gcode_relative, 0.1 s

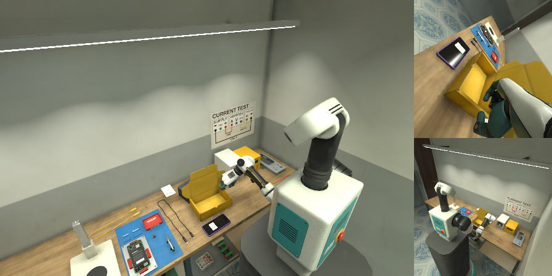R 524 -166 91, 32 -4 -95, 18 98 2, 12, tips 17 27 106, 17 66 108, 7 44 72, -10 41 63, -22 40 56. Base. Camera -181 488 999, 70 -52 -50, -61 -79 -4

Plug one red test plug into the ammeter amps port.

G91 G1 X-7.5 Y-12.9 Z2.3 A1.3 B1.1 C-3.2 S12.4
